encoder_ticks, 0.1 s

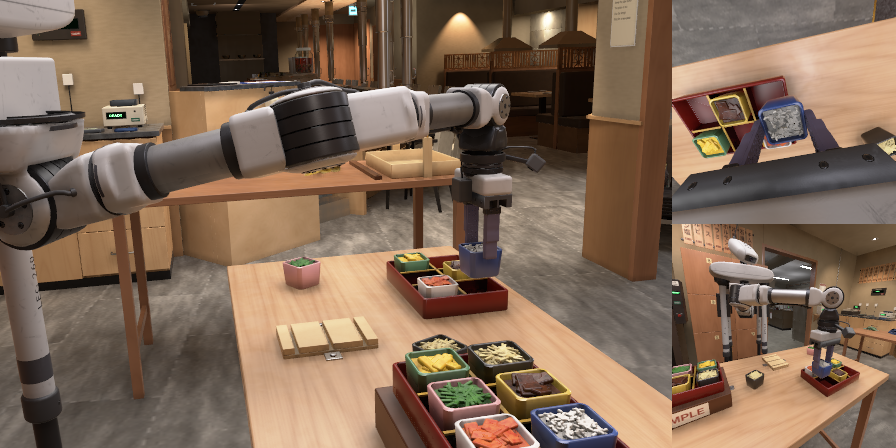R joints 12 104 -97 65 -75 90 37, 837 224 113, -1 -1 -100, 26 -97 0, 56. Torso joints 622. Base. Camera 631 -796 405, -3 97 -24, 100 2 -3
2186,3226,941,2792,1199,3067,2474,56,622,0,0,2048

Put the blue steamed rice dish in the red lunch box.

2140,3219,934,2752,1195,3063,2502,52,622,0,0,2048
